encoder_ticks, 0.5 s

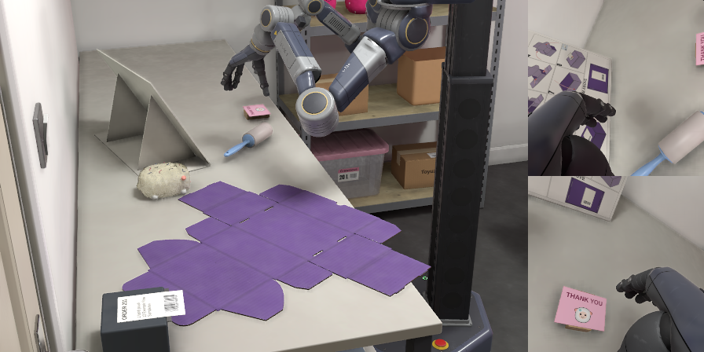R joints 69 43 -69 126 34 -97 26, 427 -246 154, 0 0 -100, 100 0 0, 96, tips 15 -12 123, 21 106 124, 4 106 125, -13 107 122, -28 104 102. L joints 31 58 -62 108 48 -89 22, 478 55 187, 0 0 -100, -83 56 0, 96, tips 15 12 123, 21 -106 124, 4 -106 125, -13 -107 122, -28 -104 102. Torso joints 590. Base. Camera 271 1963 792, 8 -91 -41, -100 -8 -3
2834,2532,1263,3479,2437,950,2347,96,15,-12,123,21,106,124,4,106,125,-13,107,122,-28,104,102,2404,2709,1345,3280,2590,1033,2297,96,15,12,123,21,-106,124,4,-106,125,-13,-107,122,-28,-104,102,590,0,0,2048

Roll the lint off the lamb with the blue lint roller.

2825,2542,1275,3481,2447,940,2353,96,15,-12,123,21,106,124,4,106,125,-13,107,122,-28,104,102,2400,2717,1354,3280,2596,1025,2299,96,15,12,123,21,-106,124,4,-106,125,-13,-107,122,-28,-104,102,558,0,0,2048
